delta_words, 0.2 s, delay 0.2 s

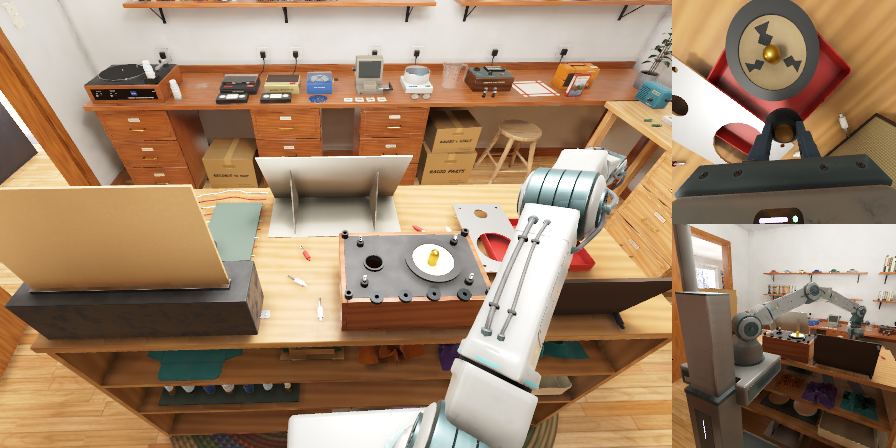R 581 629 595, 0 100 1, 72 0 -69, 33. Base. Head -3 45. Camera 737, 0 70 71, 100 0 0

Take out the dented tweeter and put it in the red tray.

R down 58 away 1 tipaway 0 close 10 B500500500
